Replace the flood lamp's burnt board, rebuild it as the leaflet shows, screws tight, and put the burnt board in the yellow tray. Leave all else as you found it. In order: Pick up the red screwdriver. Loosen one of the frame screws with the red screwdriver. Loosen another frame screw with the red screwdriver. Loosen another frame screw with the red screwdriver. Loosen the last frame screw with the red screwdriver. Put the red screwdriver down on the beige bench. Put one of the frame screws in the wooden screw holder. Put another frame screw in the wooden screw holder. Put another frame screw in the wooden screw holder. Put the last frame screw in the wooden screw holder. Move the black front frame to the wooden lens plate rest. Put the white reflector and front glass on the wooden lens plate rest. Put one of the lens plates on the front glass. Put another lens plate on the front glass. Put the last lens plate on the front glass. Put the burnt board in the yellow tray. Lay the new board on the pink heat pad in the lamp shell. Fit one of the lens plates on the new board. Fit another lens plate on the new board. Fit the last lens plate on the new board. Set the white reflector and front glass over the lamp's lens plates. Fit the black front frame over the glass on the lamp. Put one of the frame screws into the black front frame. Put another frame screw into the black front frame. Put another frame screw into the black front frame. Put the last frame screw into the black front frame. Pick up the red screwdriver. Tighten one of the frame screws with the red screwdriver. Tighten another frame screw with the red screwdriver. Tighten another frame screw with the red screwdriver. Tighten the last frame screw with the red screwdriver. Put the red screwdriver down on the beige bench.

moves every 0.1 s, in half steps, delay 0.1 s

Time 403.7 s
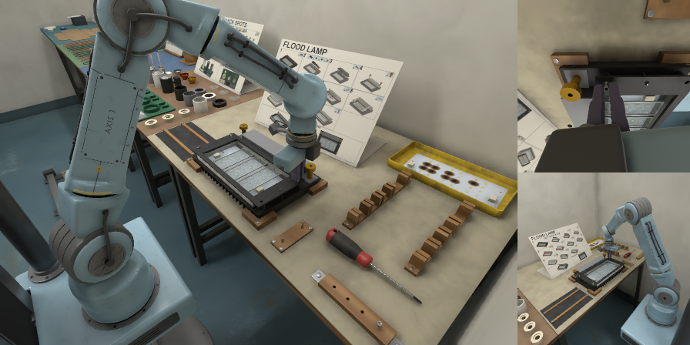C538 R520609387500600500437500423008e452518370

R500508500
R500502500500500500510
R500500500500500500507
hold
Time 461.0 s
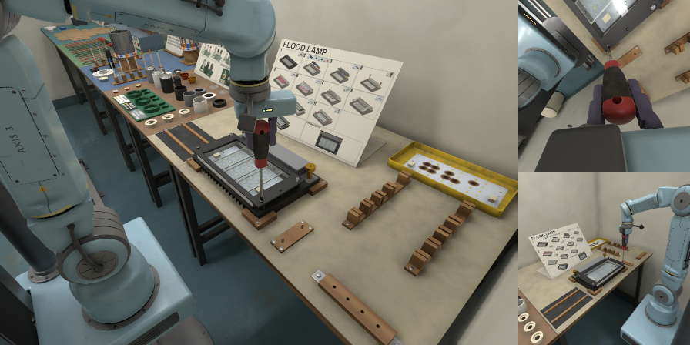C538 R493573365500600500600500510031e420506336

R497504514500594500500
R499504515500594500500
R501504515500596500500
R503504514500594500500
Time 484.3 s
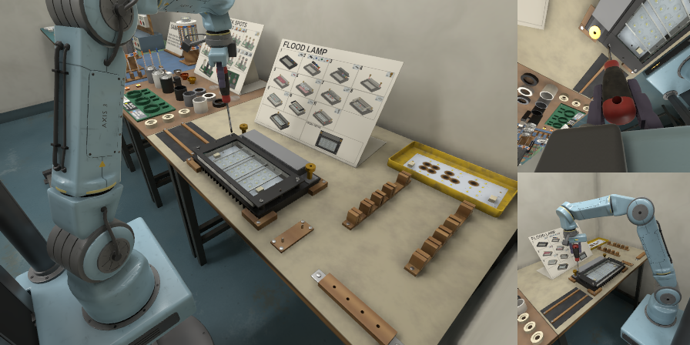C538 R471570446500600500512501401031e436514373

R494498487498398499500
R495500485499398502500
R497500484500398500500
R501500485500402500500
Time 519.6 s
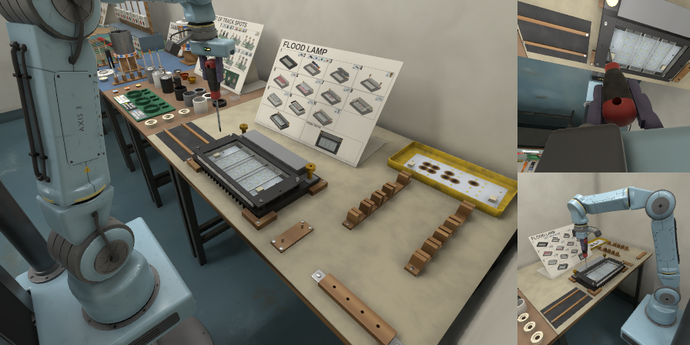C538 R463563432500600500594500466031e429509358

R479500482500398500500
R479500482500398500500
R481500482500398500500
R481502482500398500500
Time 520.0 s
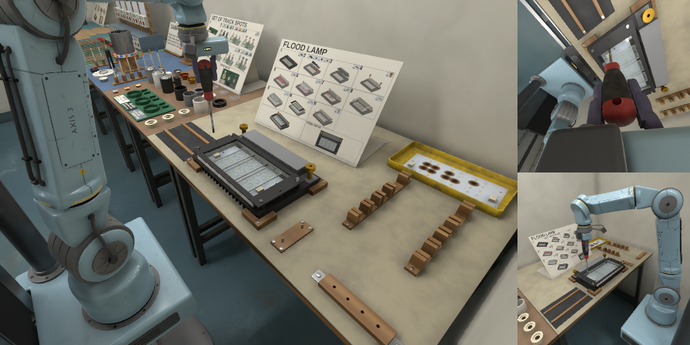C538 R459563428500600500591500542031e427508354

R481504482500398500500
R480506480500398500500
R481506482500400500500
R482510485502406501500
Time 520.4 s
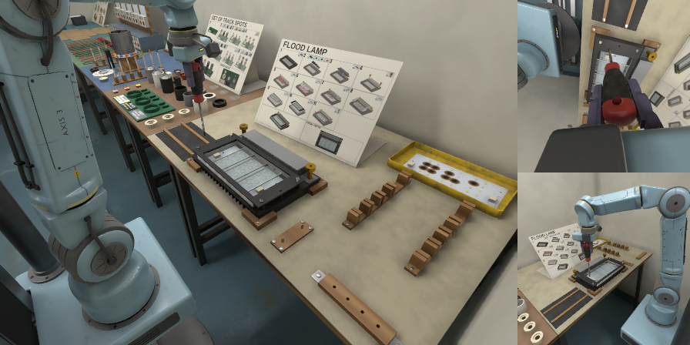C538 R454564424500600500535500594031e423507349

R484514486499420502500
R489512490500448500500
R495510496500472500500
R498506499
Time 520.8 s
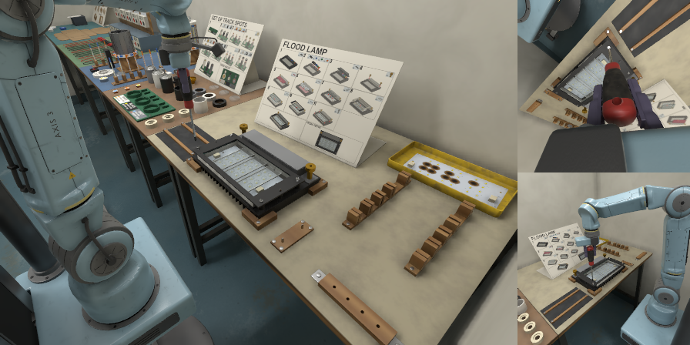C538 R451567421500600500478500598031e421506346

hold
R500500500500500500500
hold
R502502501
R508508501
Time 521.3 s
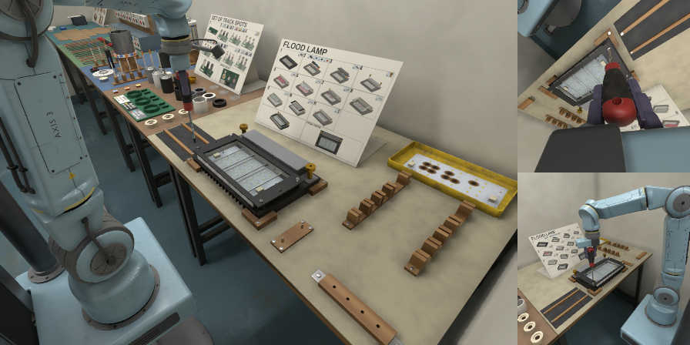C538 R451568421500600500473500596031e421506346

R510514502
R506516500
R503514499
R501510498
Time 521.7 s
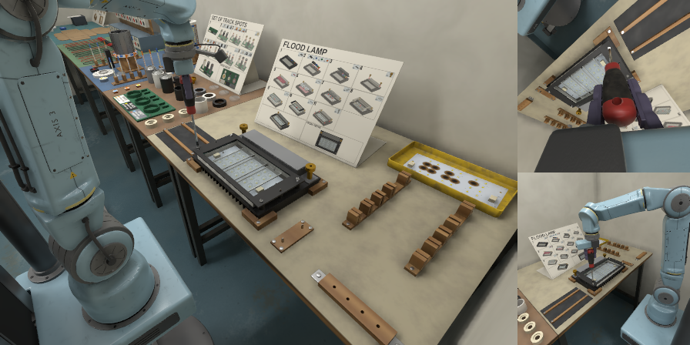C538 R452571421500600500473500596031e422506347

R500508500
hold
hold
R496504500500538500500
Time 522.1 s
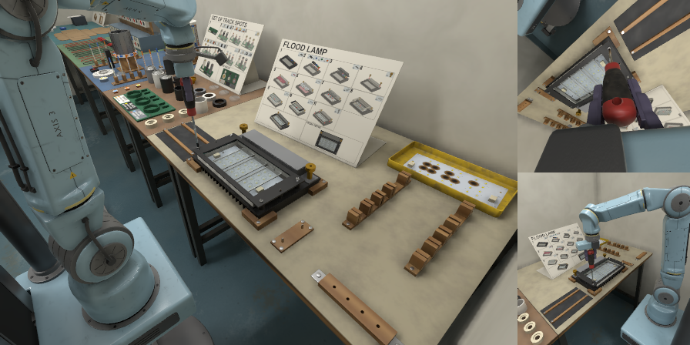C538 R452572421500600500473500596031e422506347

R490504498500578500500
R487504500500592500500
R489506502500594500500
R487506506500594500500
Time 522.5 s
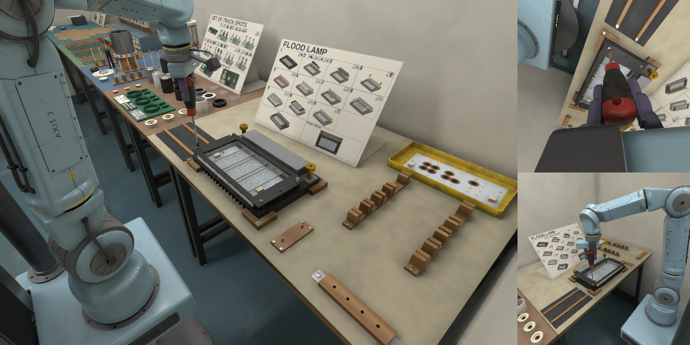C538 R450572420500600500527500596031e421506346

R488506509500594500500
R490506509500592500500
R492504510500594500500
R493504512500592500500
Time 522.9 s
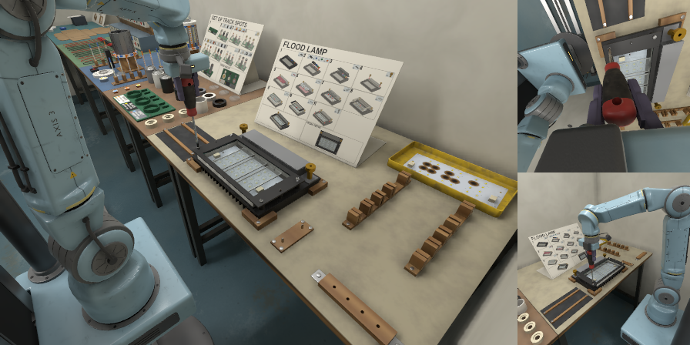C538 R448572422500600500584500555031e421506347

R495504513500592500500
R497504514500596500500
R500504513500596500500
R501504513500598500500
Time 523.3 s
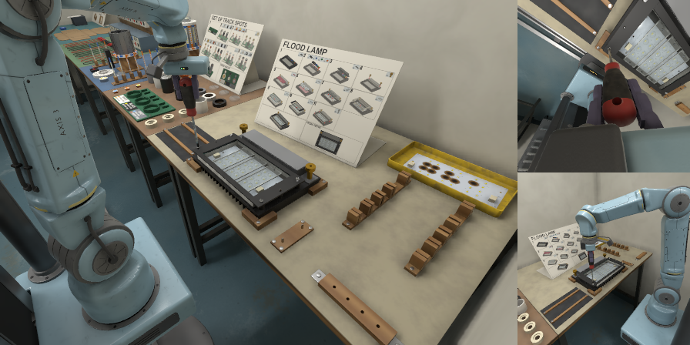C538 R447572424500600500599500486031e422506349

R504504512500598500500
R506504513500598500500
R509504512500598500500
R512504509500600500500
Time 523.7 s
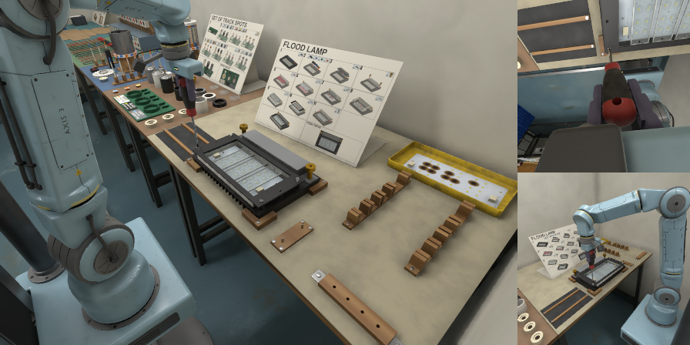C538 R448572427500600500564500423031e423507351

R512504507502604501500
R513504505500602500500
R514504503500602500500
R515504499500602500500
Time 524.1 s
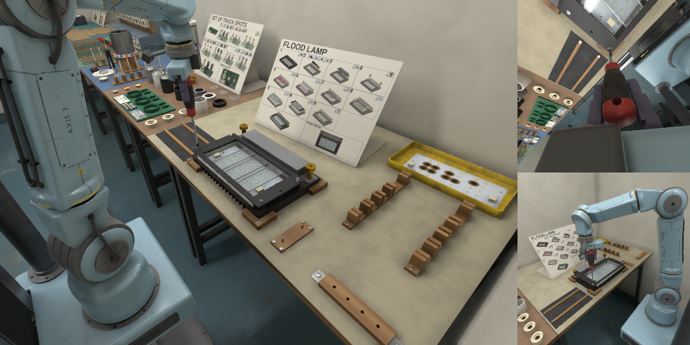C538 R451572428500600500492500400031e424507353

R514504497500604500500
R513504494500602500500
R510504491501600498500
R509504488501602498500
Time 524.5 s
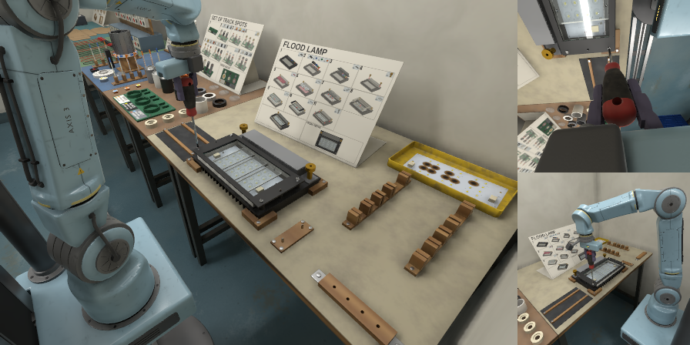C538 R454572427500600499425499434031e425507354

R507504488500602500500
R505504487500604500500
R501504485500602500500
R501500492500564500500
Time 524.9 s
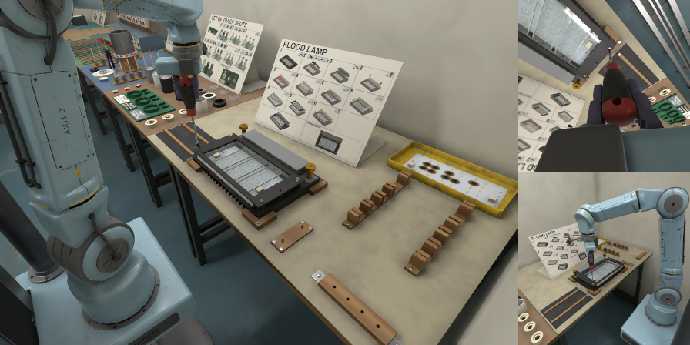C538 R455572425500600500400500506031e424507352

R499496502500484500500
R498490510500426500500
R497490514500404500500
R497496514500402500500
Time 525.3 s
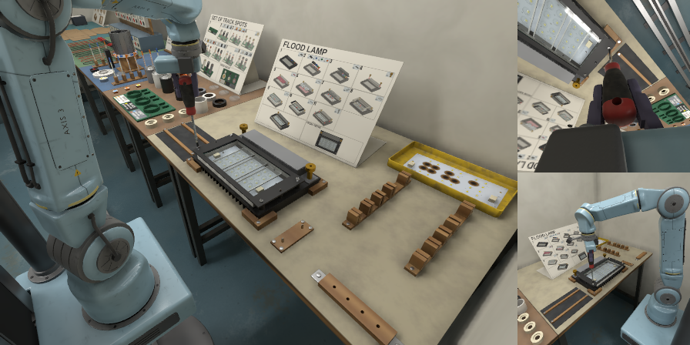C538 R455571425500600500401500486031e424507351

R494500511500400500500
R490500509500398500500
R488500509500398500500
R487500506500400500500
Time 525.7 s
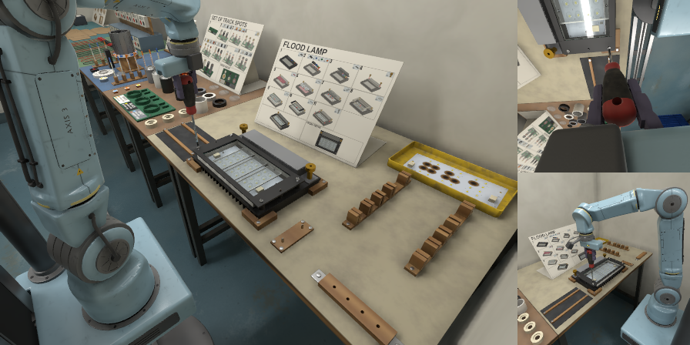C538 R453571428500600500439500421031e424507353

R486500503500400500500
R487500501500400500500
R488500498498400499500
R488500493498402499500
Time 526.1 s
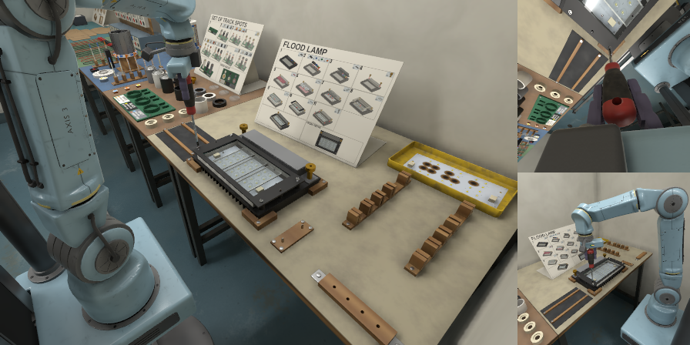C538 R450571428500600500511500401031e424507353

R488498493500402500500
R490498492500404500500
R491500490500404500500
R494500487500404500500
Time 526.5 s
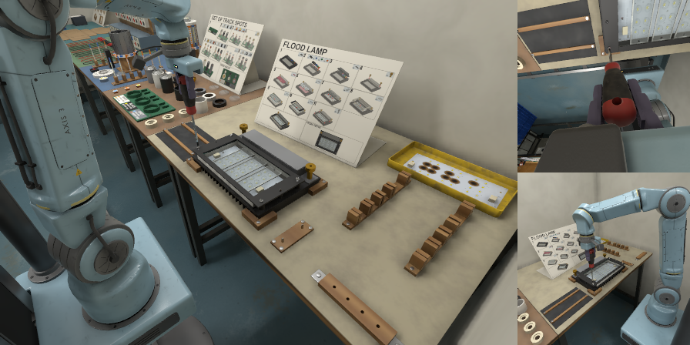C538 R448571427500600500576500435031e423507351

R497498486500404500500
R498500489500406500500
R500500489500408500500
R504498489500408500500
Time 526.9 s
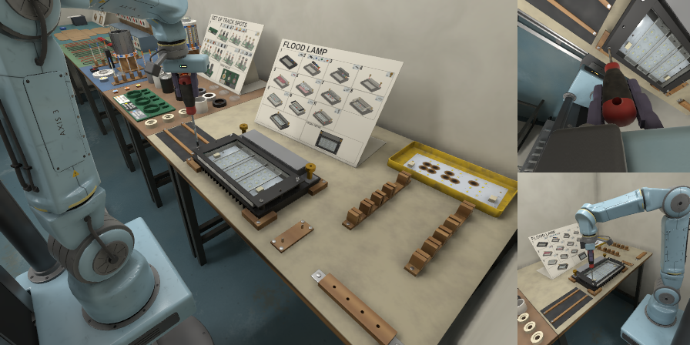C538 R447571424500600500600500501031e422506349

R507498488500408500500
R507500488500408500500
R508500490500408500500
R511502493500406500500
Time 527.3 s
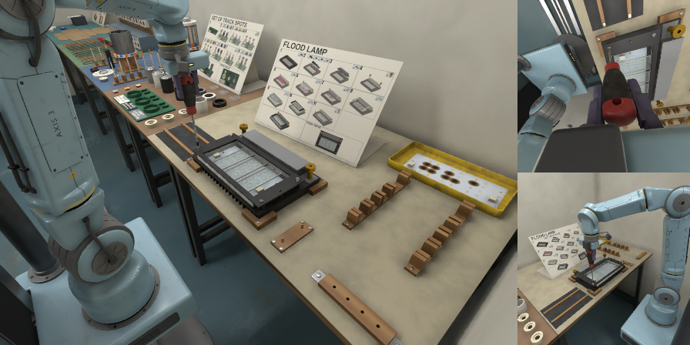C538 R448571421500600500575500566031e421506347

R512508496500406500500
R510512497500420500500
R503508499502492501500
R493504502502560501500
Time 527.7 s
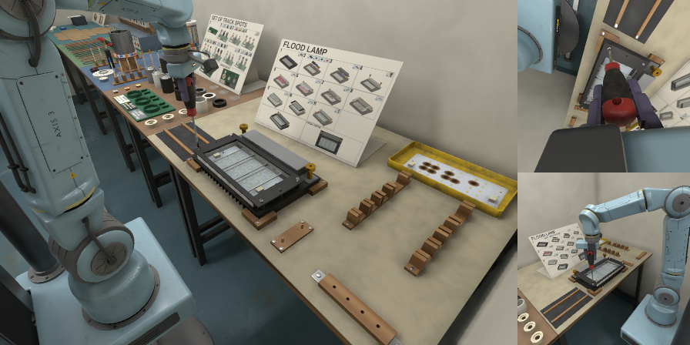C538 R450572421500600500526500597031e421506347

R489504507500588500500
R488504509500594500500
R490504509500594500500
R491504512500594500500
